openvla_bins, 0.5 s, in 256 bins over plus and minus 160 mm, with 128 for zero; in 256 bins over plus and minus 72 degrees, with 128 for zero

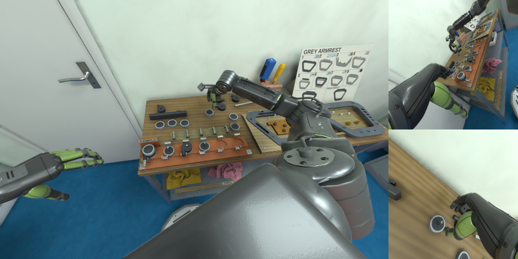R 99 -149 731, 1 62 78, -18 -77 62, 52, tips 15 13 124, 24 81 125, 6 80 125, -10 41 66, -22 40 59. L -304 131 350, 20 40 89, -61 77 -21, 96, tips 15 12 123, 21 -106 124, 4 -106 125, -13 -107 122, -28 -104 102. Base. Head -30 52. Camera 554, 0 -61 -79

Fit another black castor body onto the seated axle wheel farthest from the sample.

158 87 175 128 149 155 138 128 128 128 128 128 128 128 128 128 128 128 128 128 128 128 128 128 128 128 128 128 255 128 128 128 128 128 128 128 128 128 128 128 128 128 128 128 128 128 128 128 128
